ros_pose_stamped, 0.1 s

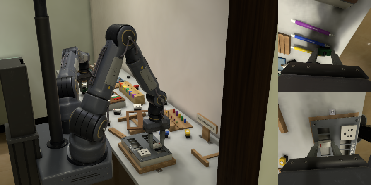R 378 -116 827, 0 0 -100, -100 0 0, 43. L 299 803 792, -3 9 -100, -97 -25 0, 43. Base. Camera -200 -1285 1576, 37 86 -36, 92 -40 -2
right_pose: {position: {x: 0.3782, y: -0.1161, z: 0.8272}, orientation: {x: 0.707, y: -0.707, z: -0.001, w: 0.001}}
right_gripper: {position: 0.0430}
left_pose: {position: {x: 0.2992, y: 0.8025, z: 0.7923}, orientation: {x: -0.789, y: 0.613, z: 0.040, w: 0.028}}
left_gripper: {position: 0.0430}
base: {forward: 0.0000, left: 0.0000, turn_left: 0.000}

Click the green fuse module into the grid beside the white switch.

right_pose: {position: {x: 0.3780, y: -0.1153, z: 0.8266}, orientation: {x: 0.707, y: -0.708, z: 0.000, w: 0.002}}
right_gripper: {position: 0.0540}
left_pose: {position: {x: 0.2989, y: 0.8026, z: 0.7921}, orientation: {x: -0.789, y: 0.613, z: 0.040, w: 0.028}}
left_gripper: {position: 0.0331}
base: {forward: -0.0002, left: 0.0002, turn_left: 0.000}
